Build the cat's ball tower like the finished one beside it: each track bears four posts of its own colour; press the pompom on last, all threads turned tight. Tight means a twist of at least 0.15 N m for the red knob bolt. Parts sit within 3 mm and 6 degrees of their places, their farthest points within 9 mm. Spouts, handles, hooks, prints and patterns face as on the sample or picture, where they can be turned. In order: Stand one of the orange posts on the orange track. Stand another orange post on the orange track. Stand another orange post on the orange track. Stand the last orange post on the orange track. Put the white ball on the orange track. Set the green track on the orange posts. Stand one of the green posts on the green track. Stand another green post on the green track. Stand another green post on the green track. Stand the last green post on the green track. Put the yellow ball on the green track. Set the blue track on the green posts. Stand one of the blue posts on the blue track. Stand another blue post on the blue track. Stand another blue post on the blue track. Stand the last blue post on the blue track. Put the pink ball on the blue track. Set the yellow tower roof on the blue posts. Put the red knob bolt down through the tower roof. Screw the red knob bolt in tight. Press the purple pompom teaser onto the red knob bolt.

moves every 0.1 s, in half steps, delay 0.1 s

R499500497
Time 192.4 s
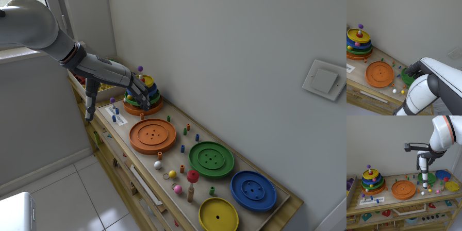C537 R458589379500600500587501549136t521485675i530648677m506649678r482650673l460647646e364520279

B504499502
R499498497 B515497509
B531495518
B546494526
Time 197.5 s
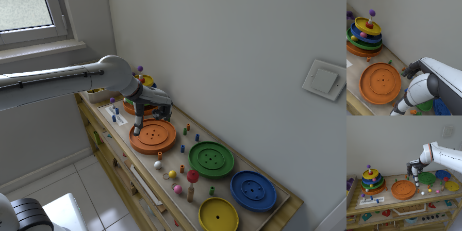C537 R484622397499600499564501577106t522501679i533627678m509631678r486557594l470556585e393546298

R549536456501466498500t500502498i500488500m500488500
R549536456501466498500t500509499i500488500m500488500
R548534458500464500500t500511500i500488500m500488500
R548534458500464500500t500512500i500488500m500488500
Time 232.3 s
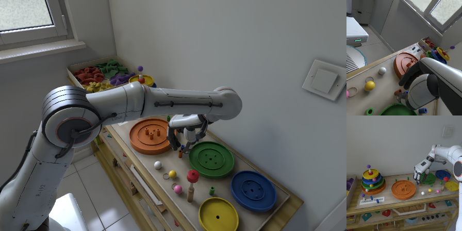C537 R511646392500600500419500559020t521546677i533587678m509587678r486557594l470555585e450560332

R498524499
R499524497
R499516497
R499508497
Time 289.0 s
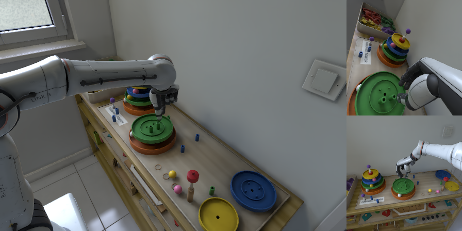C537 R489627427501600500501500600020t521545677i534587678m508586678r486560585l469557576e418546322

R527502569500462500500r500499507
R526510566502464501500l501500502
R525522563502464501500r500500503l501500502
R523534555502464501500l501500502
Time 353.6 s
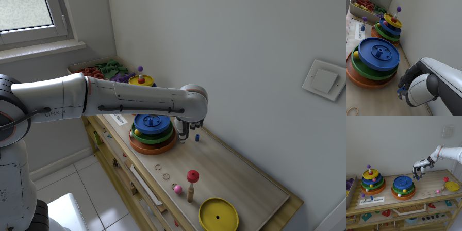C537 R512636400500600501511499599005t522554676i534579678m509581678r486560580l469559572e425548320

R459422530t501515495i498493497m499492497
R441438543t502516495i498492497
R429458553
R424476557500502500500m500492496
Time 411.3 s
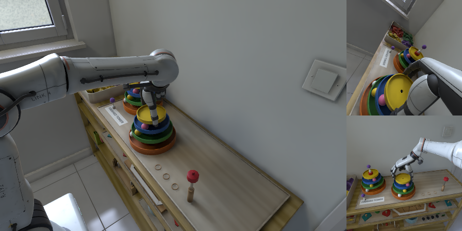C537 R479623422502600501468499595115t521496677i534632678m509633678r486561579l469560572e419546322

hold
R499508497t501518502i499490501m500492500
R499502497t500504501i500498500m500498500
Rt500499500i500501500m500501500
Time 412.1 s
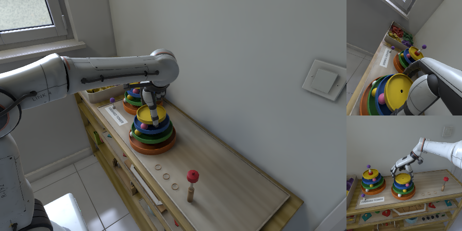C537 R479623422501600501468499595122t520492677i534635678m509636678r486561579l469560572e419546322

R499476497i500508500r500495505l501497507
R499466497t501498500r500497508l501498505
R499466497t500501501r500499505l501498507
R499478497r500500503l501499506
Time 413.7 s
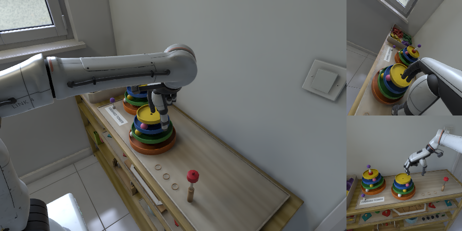C537 R492612395502600502467498594081t521512677i534614678m509615678r486557593l470556585e416545315

R548498401t500509500i500488500m500488500
R547498403495496502500t500509500i500489500m500488500
R547496400t500510500i500495500m500495500
R547498403t500510500i500497500m500497500
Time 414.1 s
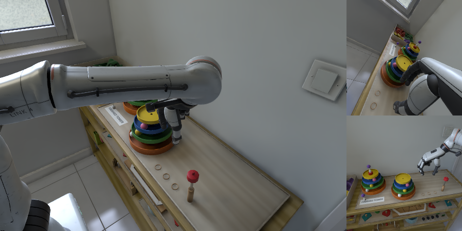C537 R501611377501600502465498594057t521522677i534601678m508601678r486557593l470556585e418546314

R547500403497498501500t500500499
R547500405t500504499i500496499m500496499r500500499l501500498
R546504406495498502500i500499500m500499500r500500501l501500500
R541508415495498502500t500505500i500501500r500500501
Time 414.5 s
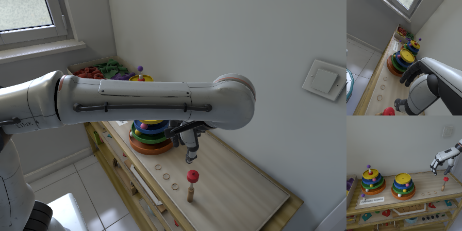C537 R512611354500600502464498593047t521530676i534598678m508598678r486557593l470556584e426547312

R529520438t500502500i500501500m501500500
R514528465497498501500t500508499i500496499m500496499r500501497l500500498
R506520485t500501500i500499500m500500499r499500500l500500499
Rt500500501i500502500m500502500r500500501
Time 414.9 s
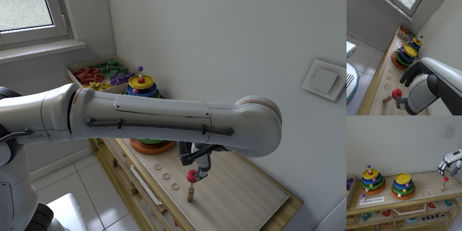C537 R517616345499600501463499593039t522536676i534596677m509597677r486557592l470556584e431548311

Rt500498501l500500501
R497500501498500499500
hold
hold
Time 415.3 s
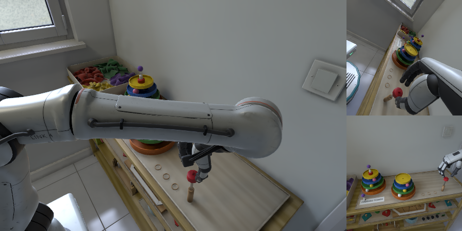C537 R517616345500600500463500593044t521533677i534599678m509599678r486557594l470556585e431548311

R500514500
R500532500
R500538500
R498528499
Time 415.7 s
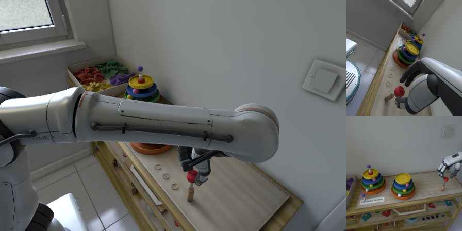C537 R517622345499600500463500593044t521533677i534599678m509599678r486557594l470556585e431549311

R498514499
hold
hold
R498498499t500504500i500499501m500498501
Rt500506500i500497501m500496501
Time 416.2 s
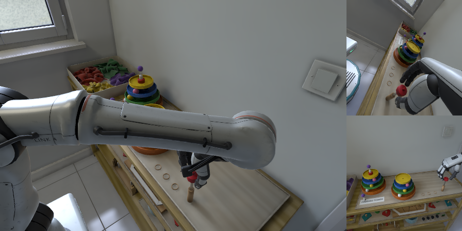C537 R517623345500600500463500593043t521535677i534599678m509599678r486557594l470556585e431549311

Rt500506500i500495500m500495500
Rt500505500i500493500m500494500
Rt500505500i500494500m500494500
Rt500500499i500494500m500499500
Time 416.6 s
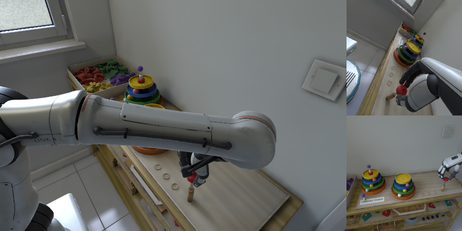C537 R517623345500600500463500593032t522540677i534593678m509593679r486557594l470556585e431549311

Rt500501499i500498499m500498499
Rt500509498i500497499m500495498r500500499l500500499
Rt501515497i499495499m500493498r500500496l501500496
Rt501515497i499494499l501501496
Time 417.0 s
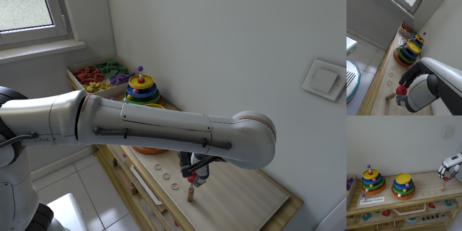C537 R517624345500600500463500593029t521541677i534591678m509592678r486557593l470556584e431549311

Rt501513497i499494498r500500496l501501496
Rm500493497r500500496l501501496
Rr500500496
Rr499501496l500501497
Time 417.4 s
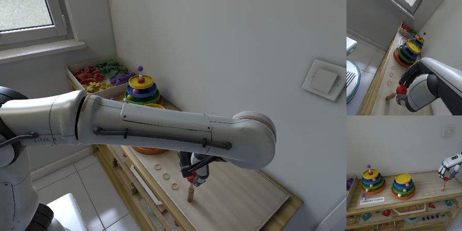C537 R517624345500600500463500593028t522542677i534591678m509592678r486557587l470557578e431549311

Rr499501496l500501497
hold
R498492499r500501496l500501497
R498476499
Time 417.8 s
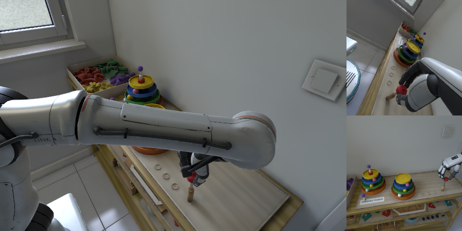C537 R517623345500600500463500593028t522542677i534591678m509592678r486558582l469558574e431549311

R498458499
R498444499m499493498r500502499l500501499
R498434499t501515496i499493498m499492497
R498428499t502516496i499492498m499491497r499502499
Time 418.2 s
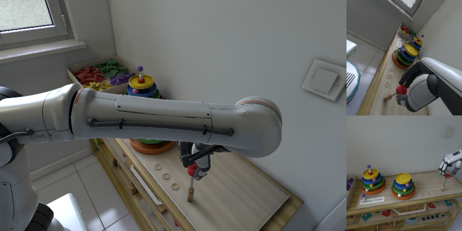C537 R517614345500600500463500593028t522542677i534591678m509592678r486559580l469560573e431548311

R494424511500498500500t502518495r499502499
R484424530499492502500i498491498
R473434554499488502500
R464450576500482500500
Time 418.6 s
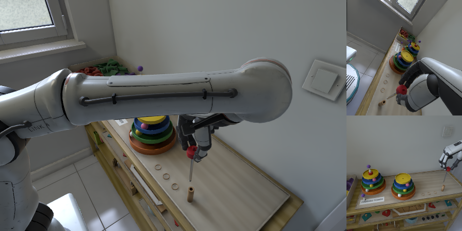C537 R514596351500600500458500591028t522542677i534590678m508592678r485561579l469560572e431548312

R455466589500480500500
R452472594500478500500
R452474594502478501500
R455476592502480501500
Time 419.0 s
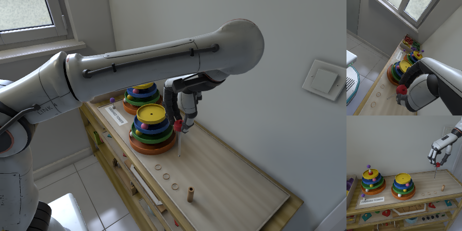C537 R506590368501600499446501584028t522542677i534591678m508592678r485561579l469560572e430548316

R454474594502480501500
R454474591502480501500
R453474593504480502500
R454474591502480501500
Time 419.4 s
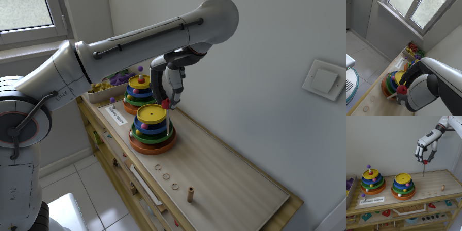C537 R496585389500600499434501575028t522542677i534591678m508592678r485561579l469560572e433550322

R456474590502480501500
R456476590504480502500
R455480592504478502500
R455490587503480499500
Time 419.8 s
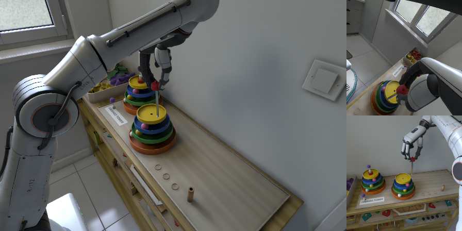C537 R485579412500600499421500561028t522542677i534591678m508592678r485561579l469560572e440556337

R466508568503484499500
R480526537502490501500
R493532512
hold
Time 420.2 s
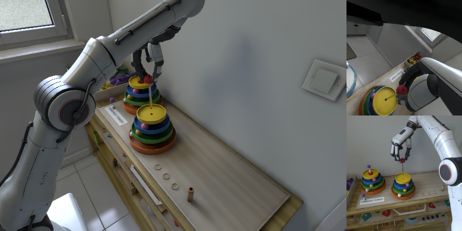C537 R480584422500600498416501555028t522542677i534591678m508592678r485561579l469560572e441559343

R500500496t500517495i499491497
hold
hold
hold
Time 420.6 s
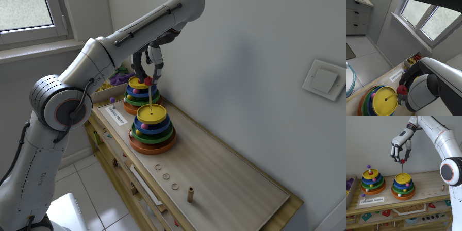C537 R479585422500600499417500555028t521542676i534590678m508592678r485561579l469560572e440559343

hold
R503498495
hold
hold
hold
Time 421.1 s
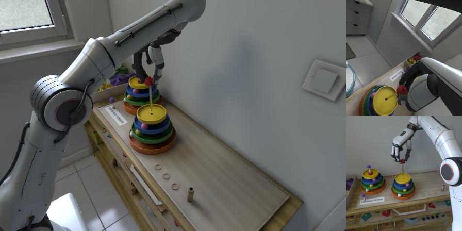C537 R480585422500600500417500555028t521542676i534590678m508592678r485561579l469560572e441559342

R498504495503498499500
R498512492505498498500
R498514492t502517496
R497512496
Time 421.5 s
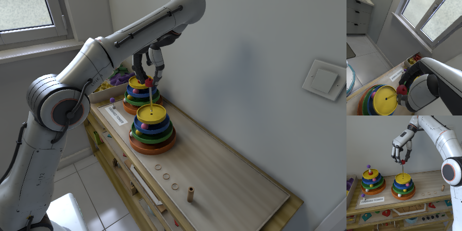C537 R480587421500600502416499554028t521542676i534590678m508592678r485561579l469560572e438557340

R498514499
R499516497t502512497i499494499m501493498
R499516497
R499516497
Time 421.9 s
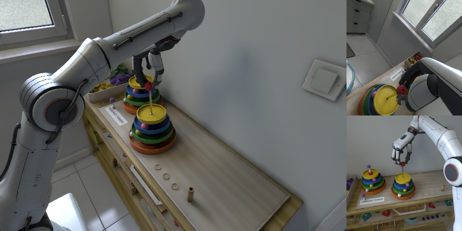C537 R480590421500600502416499554028t522542677i534590678m509592678r485561579l469560572e437556339

R499510497t501513497i498493498
Rt501515496i498492497m499492497
Rt501517495i498491497m499491496
Rt502518495
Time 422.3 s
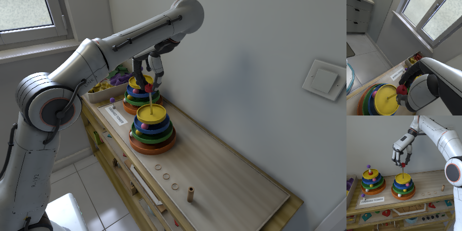C537 R480591421501600502416499554028t521542677i534590678m509592678r485561579l469560572e437556339

R499502497
R499490497
R501478498
R499468497
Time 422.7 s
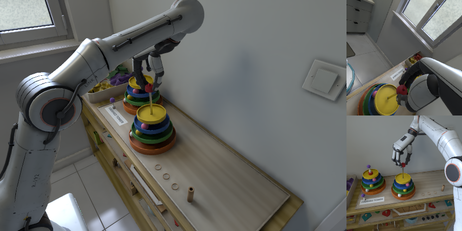C537 R480590421500600502416499554028t521542676i533590678m509591678r485561579l469560572e438556339

R499470497
R499480497
hold
hold
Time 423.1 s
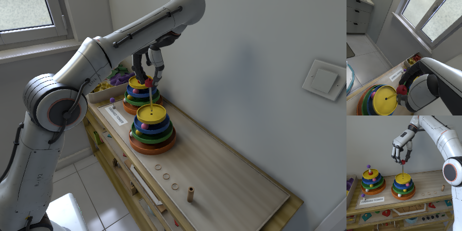C537 R480586421501600502416499554028t521542676i533590678m509591678r485561579l469560572e439557340

hold
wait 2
R496498498
hold
R496496498
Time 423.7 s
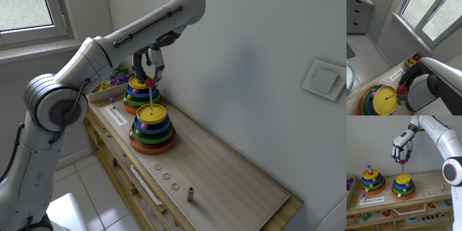C537 R480586421500600502416499554028t521542676i533590678m509591678r485561579l469560572e439557340

hold
hold
hold
R500502496
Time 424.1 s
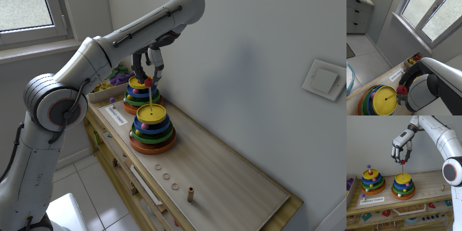C537 R480586421500600502416499554028t521542676i533590678m509591678r485561579l469560572e439557340

R500508496499500502500
R499512497
R499514497
R497512496
